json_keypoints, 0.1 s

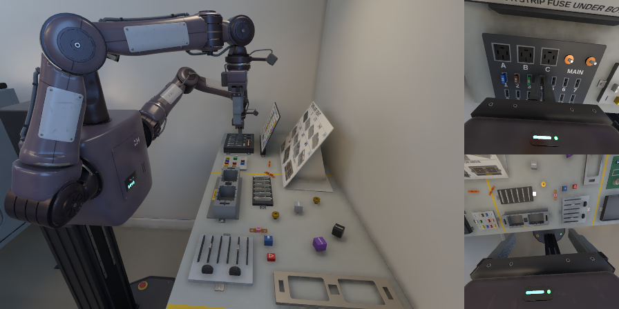R 437 80 355, 0 0 -100, 0 -100 0, 110. L 405 676 47, 0 1 -100, 1 -100 -1, 4. Base. Camera 481 -571 536, -9 90 -43, 100 9 -2
{"right": {"points": [437.4, 80.8, 474.9, 437.1, 145.4, 354.6, 437.1, 15.4, 355.1]}, "left": {"points": [405.1, 674.1, 166.9, 405.4, 663.4, 46.7, 405.3, 687.8, 47.0]}, "base": [0.0, 0.0, 0.000]}

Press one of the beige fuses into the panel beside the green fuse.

{"right": {"points": [437.6, 80.5, 474.9, 437.2, 145.0, 354.6, 437.3, 15.0, 355.1]}, "left": {"points": [405.4, 674.3, 166.0, 405.9, 656.1, 45.8, 405.7, 695.5, 46.3]}, "base": [-0.1, -0.1, 0.000]}
